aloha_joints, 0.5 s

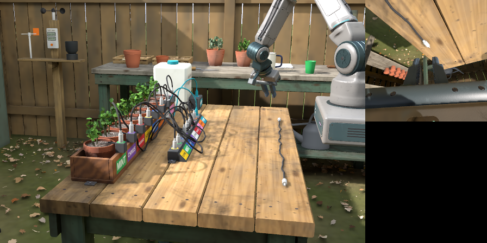R joints 53 34 31 131 -75 54 -25, 341 -277 140, -25 -51 -83, 90 -43 -1, 23. Torso joints 600. Base. Camera 325 1576 487, 20 -95 -25, -98 -21 1
[0.928, 0.589, 0.547, 2.281, -1.309, 0.939, -0.443, 0.21, 0.600, 0.000, 0.000, 0.000]

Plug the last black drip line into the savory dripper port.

[0.886, 0.726, 0.408, 2.470, -1.966, 1.002, -0.140, 0.21, 0.599, 0.000, 0.000, 0.000]
